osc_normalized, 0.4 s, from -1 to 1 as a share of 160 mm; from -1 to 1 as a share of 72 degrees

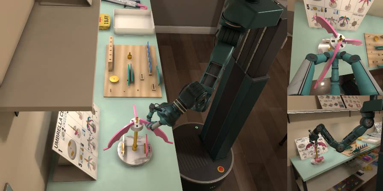R 557 251 261, 47 -38 -80, -68 -73 -5, 2, tips 0 -13 152, 6 3 151, -7 4 151. Base. Camera 881 903 1183, -27 -64 -72, -94 32 7

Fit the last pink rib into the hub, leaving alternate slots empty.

[-0.006, 0.002, -0.085, 0.000, 0.000, 0.000, 1.00, 0.000, 0.000, 0.000, 0.000, 0.000, 0.000, 0.000, 0.000, 0.000, 0.000, 0.000, 0.000]
